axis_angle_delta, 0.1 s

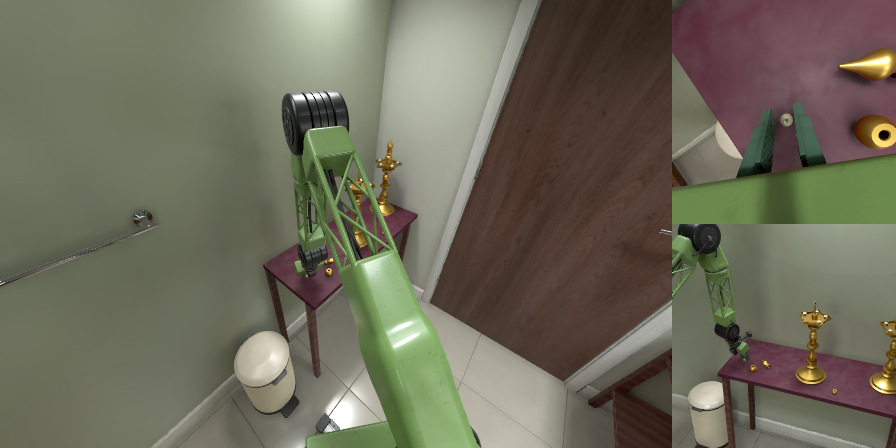R 765 206 714, 43 14 -89, 32 -95 0, 24. Base. Head -9 35. Camera 27 182 1504, 81 -12 -58, -15 -99 0

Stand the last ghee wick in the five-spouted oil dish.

position: 0.0 0.0 -0.3
base: 0.0 0.0 0.0
head: 0.1 0.0
